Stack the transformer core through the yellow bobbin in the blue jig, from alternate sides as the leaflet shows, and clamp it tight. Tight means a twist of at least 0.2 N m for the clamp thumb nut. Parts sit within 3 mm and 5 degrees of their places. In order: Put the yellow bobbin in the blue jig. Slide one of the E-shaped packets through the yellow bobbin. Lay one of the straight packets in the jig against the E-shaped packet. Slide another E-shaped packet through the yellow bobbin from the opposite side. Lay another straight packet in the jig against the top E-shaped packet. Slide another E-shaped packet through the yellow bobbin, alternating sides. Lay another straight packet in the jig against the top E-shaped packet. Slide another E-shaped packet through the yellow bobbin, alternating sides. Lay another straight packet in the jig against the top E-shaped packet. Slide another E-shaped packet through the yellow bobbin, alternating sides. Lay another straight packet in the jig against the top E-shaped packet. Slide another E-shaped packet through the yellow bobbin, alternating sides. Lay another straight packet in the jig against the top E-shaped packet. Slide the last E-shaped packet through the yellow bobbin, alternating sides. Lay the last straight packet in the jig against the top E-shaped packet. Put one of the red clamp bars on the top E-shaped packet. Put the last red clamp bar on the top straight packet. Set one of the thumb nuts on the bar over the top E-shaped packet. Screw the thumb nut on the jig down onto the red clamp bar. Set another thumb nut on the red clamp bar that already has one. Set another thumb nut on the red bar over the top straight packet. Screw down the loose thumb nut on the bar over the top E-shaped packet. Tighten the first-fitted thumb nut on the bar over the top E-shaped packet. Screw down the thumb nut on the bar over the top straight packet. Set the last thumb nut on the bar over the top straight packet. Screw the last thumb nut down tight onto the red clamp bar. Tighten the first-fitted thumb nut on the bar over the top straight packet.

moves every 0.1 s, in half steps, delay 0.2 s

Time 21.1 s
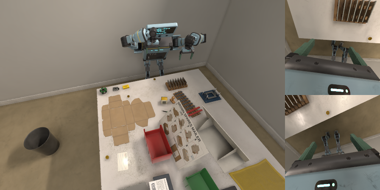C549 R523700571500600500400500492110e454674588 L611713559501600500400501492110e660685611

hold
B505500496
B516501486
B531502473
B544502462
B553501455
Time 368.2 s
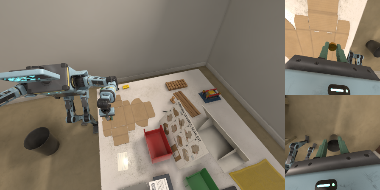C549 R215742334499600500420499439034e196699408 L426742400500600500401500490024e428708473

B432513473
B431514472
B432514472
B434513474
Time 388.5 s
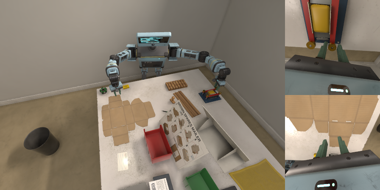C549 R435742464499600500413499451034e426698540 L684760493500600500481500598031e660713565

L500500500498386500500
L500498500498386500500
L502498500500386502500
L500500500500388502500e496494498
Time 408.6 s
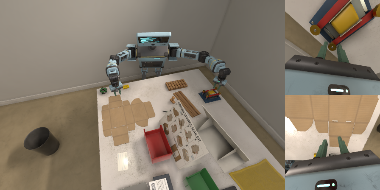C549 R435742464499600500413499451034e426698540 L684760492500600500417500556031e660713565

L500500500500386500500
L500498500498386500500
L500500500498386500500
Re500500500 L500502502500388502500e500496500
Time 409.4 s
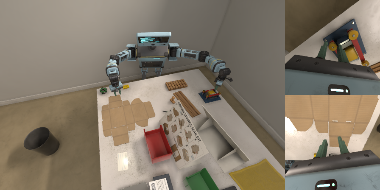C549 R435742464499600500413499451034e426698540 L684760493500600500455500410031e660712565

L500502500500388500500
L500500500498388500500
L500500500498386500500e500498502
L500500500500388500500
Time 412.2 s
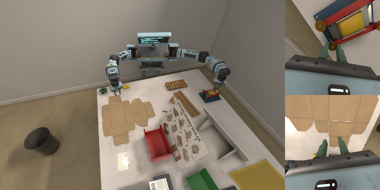C549 R435742464499600500413499451034e426698540 L684760492500600500415500553024e660713565

L500498500500616500500
L500498500500618500500
L500498500500616498500e500498500
L500498500500616498500
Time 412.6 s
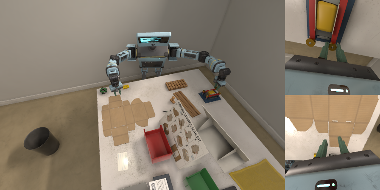C549 R435742464499600500413499451034e426698540 L684760493500600500487500599024e660713565

L500498500500610500500
L500498500502568500500
L500498500500524498500
L500498500500504498500
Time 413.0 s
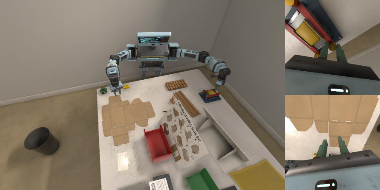C549 R435742464499600500413499451034e426698540 L684760493500600500560500580024e660713565

hold
L500498500500504500500
L500498500500528500500
Re500502500 L500498500500550500500e498494500
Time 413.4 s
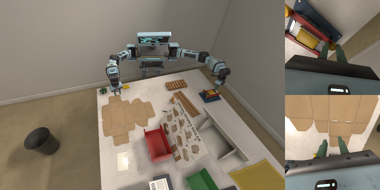C549 R435742464499600500413499451034e426698540 L684760493500600500575500567024e660713565

L500498500500538500500
L500498500500514500500
hold
hold
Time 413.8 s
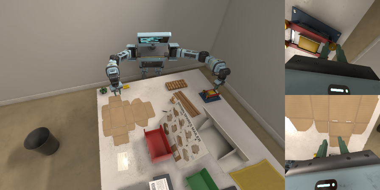C549 R435742464499600500413499451034e426698540 L684760493500600500589500546024e660713565

hold
hold
hold
L500496500
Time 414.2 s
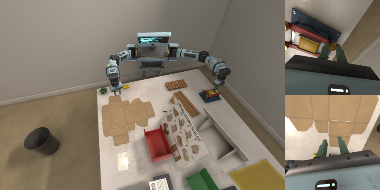C549 R435742464499600500413499451034e426698540 L684760493500600500589500545024e660713565

hold
hold
L498496500500502500510
L498496500500502500508
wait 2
L502502500500474500500
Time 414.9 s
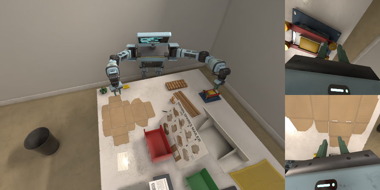C549 R435742464499600500413499451034e426698540 L684760492500600499590500545032e660713565

L502502500500428500500
L500500502500398500500
L500500502500388500500e498494500
L500500500500388500500
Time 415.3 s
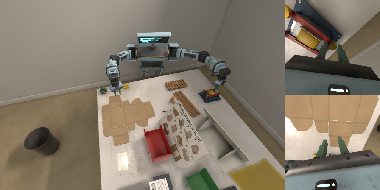C549 R435742464499600500413499451034e426698540 L684760492500600500568500573032e660713565

L500500498500386500500
L500502500500388500500
L500500500500388500500
Re500500500 L500500502500388500500e500494502
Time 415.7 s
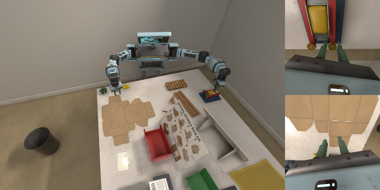C549 R435742464499600500413499451034e426698540 L684760492500600500489500599032e660712565

L500500500498388500500
L500498500498386500500
L500502500500388502500
Re500500500 L500502500500388502500e498496498
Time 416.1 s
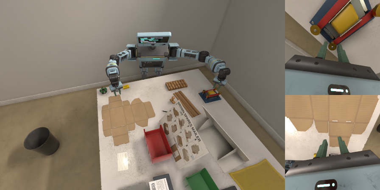C549 R435742464499600500413499451034e426698540 L684760493501600500418501557032e660712565

L500500500500388500500
L500498500500388500500
L500500500500388500500
L500500500498388500500e500496504
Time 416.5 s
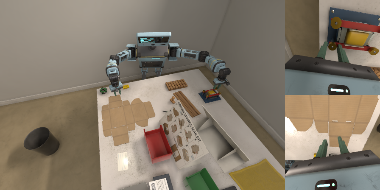C549 R435742464499600500413499451034e426698540 L684760493500600500403500475032e660712565

L500500500498386500500
L500500500500388500500
L500500500500388500500
L500500500498386500500e502498502
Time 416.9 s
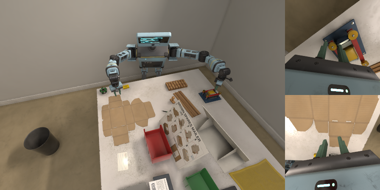C549 R435742464499600500413499451034e426699540 L684760493500600500447500416032e660712565

L500500500498388500500
L500500500498388502500
Re500504500 L500500500500388502500e500496500
L500500500500386500500
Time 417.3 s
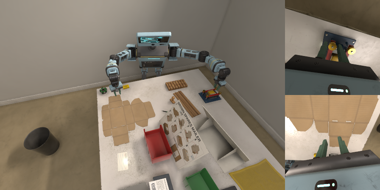C549 R435742464499600500413499451034e426698540 L684760493500600500538500408032e660712565

L500498500500386500500
L500500502500412500468
L500500500500458500500
hold
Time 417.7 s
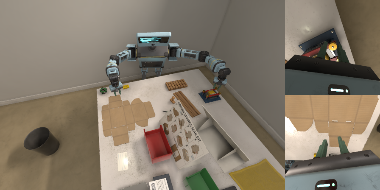C549 R435742464499600500413499451034e426699540 L684760493500600500594500466032e660712565

hold
L500500500500526500500
L500500500500574500500e500498500
L500500500500606500500
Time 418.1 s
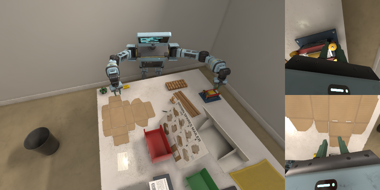C549 R435742464499600500413499451034e426698540 L684760493500600500596500474025e660712565

L498500500500616500500
L498500500500616500500e498496502
L498500500500618500500
L498500500502618498500
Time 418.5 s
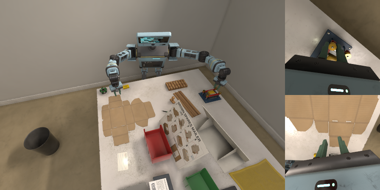C549 R435742464499600500413499451034e426698540 L684760493500600500560500420025e660712565

L498500500502618498500
L498500500502618500500
L498500500502616500500e498498500
L500500500500616500500
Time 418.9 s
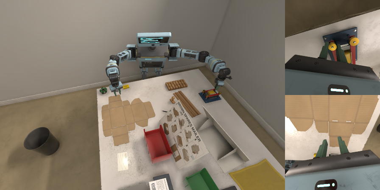C549 R435742464499600500413499451034e426699540 L684760493500600500465500406025e660712565

L500500500500620500500
Re500502500 L500500500502620500500e500498500
L500500500502618500500
L500500500500620500500
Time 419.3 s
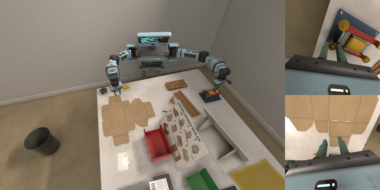C549 R435742464499600500413499451034e426698540 L684760493500600500406500467026e660713565

L498500500500618500500
Re500500500 L498500500500620500500e500496500
L498500500500618500500
L498500500500620498500
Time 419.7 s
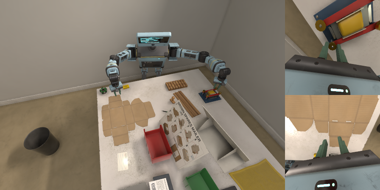C549 R435742464499600500413499451034e426699540 L684760493500600500415500553025e660713565

L500500500500618498500
L500500500502620500500e498500500
L500500500502620500500
L500500500500618500500
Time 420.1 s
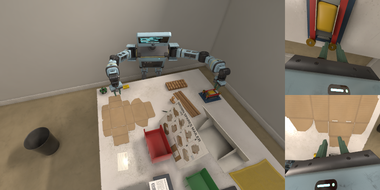C549 R434742464499600500413499451034e426699540 L684760492500600500487500599025e660713565

Re500502502 L500500500500620500500e502498504
L500500500500592500500
L500500500500546500500
hold
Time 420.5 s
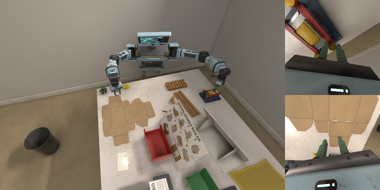C549 R435742464499600500413499451034e426698540 L684760493500600500567500575025e660713565

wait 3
L500502500
L500502500500502500500
hold
hold
L500502500500530500500
L500502500500554500500
